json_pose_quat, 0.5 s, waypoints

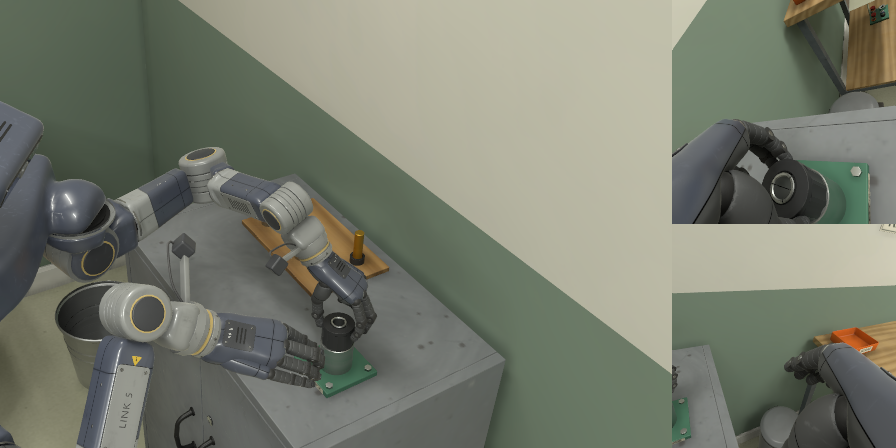R 474 -40 278, 17 50 -85, 98 -2 18, 96, tips 15 -12 123, 21 106 124, 4 106 125, -13 107 122, -28 104 102. L 533 229 103, -1 1 -100, -98 21 1, 50, tips 16 -14 124, 24 -79 125, 6 -79 125, -10 -41 58, -21 -40 54. Base. Camera 630 -848 1079, -9 81 -58, 99 15 6
{"right": {"position": [0.474, -0.040, 0.278], "rotation": [0.120, -0.670, -0.689, -0.248], "gripper": 0.096, "thumb": [0.015, -0.012, 0.123], "index": [0.021, 0.106, 0.124], "middle": [0.004, 0.106, 0.125], "ring": [-0.013, 0.107, 0.122], "little": [-0.028, 0.104, 0.102]}, "left": {"position": [0.533, 0.229, 0.103], "rotation": [0.000, 0.630, -0.777, -0.005], "gripper": 0.050, "thumb": [0.016, -0.014, 0.124], "index": [0.024, -0.079, 0.125], "middle": [0.006, -0.079, 0.125], "ring": [-0.010, -0.041, 0.058], "little": [-0.021, -0.040, 0.054]}, "base": [0.000, 0.000, 0.000]}

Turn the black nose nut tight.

{"right": {"position": [0.474, -0.039, 0.277]}, "left": {"position": [0.534, 0.228, 0.102], "rotation": [0.000, 0.172, -0.985, -0.003], "gripper": 0.036, "thumb": [0.016, -0.036, 0.120], "index": [0.023, -0.067, 0.124], "middle": [0.006, -0.067, 0.122], "ring": [-0.010, -0.042, 0.056], "little": [-0.021, -0.041, 0.051]}}
